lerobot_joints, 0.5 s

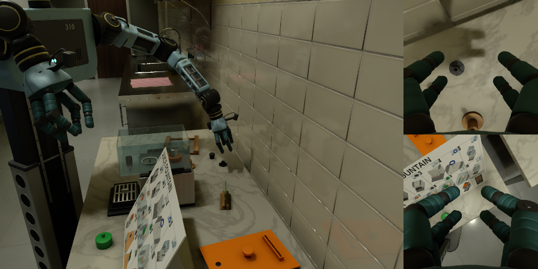R joints 91 78 -82 127 -103 75 -49, 475 -269 1209, 46 8 -89, 17 -98 0, 25, tips 19 -21 131, 19 20 131, -19 21 131, -19 -21 131. L joints 41 69 -78 81 -121 38 -43, 466 475 875, 32 11 -94, 34 -94 0, 65, tips 19 41 131, 19 -40 131, -19 -41 131, -19 40 131. Torso joints 873. Base. Camera 974 -641 1423, -46 81 -38, 87 49 -1
{"right_j1.pos": 90.9, "right_j2.pos": 78.2, "right_j3.pos": -82.3, "right_j4.pos": 127.4, "right_j5.pos": -102.5, "right_j6.pos": 75.2, "right_j7.pos": -49.2, "right_grip.pos": 23, "right_thumb_x.pos": 18.6, "right_thumb_y.pos": -20.9, "right_thumb_z.pos": 130.9, "right_index_x.pos": 18.6, "right_index_y.pos": 20.5, "right_index_z.pos": 130.7, "right_middle_x.pos": -18.6, "right_middle_y.pos": 20.6, "right_middle_z.pos": 130.7, "right_ring_x.pos": -18.6, "right_ring_y.pos": -20.7, "right_ring_z.pos": 130.9, "left_j1.pos": 40.6, "left_j2.pos": 68.9, "left_j3.pos": -78.4, "left_j4.pos": 80.6, "left_j5.pos": -120.7, "left_j6.pos": 37.8, "left_j7.pos": -43.0, "left_grip.pos": 58, "left_thumb_x.pos": 19.1, "left_thumb_y.pos": 41.0, "left_thumb_z.pos": 131.0, "left_index_x.pos": 18.6, "left_index_y.pos": -40.4, "left_index_z.pos": 131.1, "left_middle_x.pos": -18.6, "left_middle_y.pos": -40.8, "left_middle_z.pos": 130.7, "left_ring_x.pos": -18.6, "left_ring_y.pos": 40.1, "left_ring_z.pos": 130.9, "t1.pos": 872.9, "forward.pos": 0.0, "left.pos": 0.0, "turn_left.pos": 0.0}

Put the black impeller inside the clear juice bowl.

{"right_j1.pos": 90.9, "right_j2.pos": 78.2, "right_j3.pos": -82.3, "right_j4.pos": 127.4, "right_j5.pos": -102.6, "right_j6.pos": 75.3, "right_j7.pos": -49.2, "right_grip.pos": 23, "right_thumb_x.pos": 18.6, "right_thumb_y.pos": -21.0, "right_thumb_z.pos": 131.0, "right_index_x.pos": 18.6, "right_index_y.pos": 20.6, "right_index_z.pos": 130.6, "right_middle_x.pos": -18.6, "right_middle_y.pos": 20.6, "right_middle_z.pos": 130.7, "right_ring_x.pos": -18.6, "right_ring_y.pos": -21.7, "right_ring_z.pos": 130.9, "left_j1.pos": 36.9, "left_j2.pos": 66.3, "left_j3.pos": -79.5, "left_j4.pos": 71.2, "left_j5.pos": -118.8, "left_j6.pos": 28.7, "left_j7.pos": -47.4, "left_grip.pos": 59, "left_thumb_x.pos": 19.0, "left_thumb_y.pos": 40.8, "left_thumb_z.pos": 131.0, "left_index_x.pos": 18.6, "left_index_y.pos": -40.4, "left_index_z.pos": 131.5, "left_middle_x.pos": -18.6, "left_middle_y.pos": -41.0, "left_middle_z.pos": 130.9, "left_ring_x.pos": -18.6, "left_ring_y.pos": 39.7, "left_ring_z.pos": 130.9, "t1.pos": 872.9, "forward.pos": 0.0, "left.pos": 0.0, "turn_left.pos": 0.0}
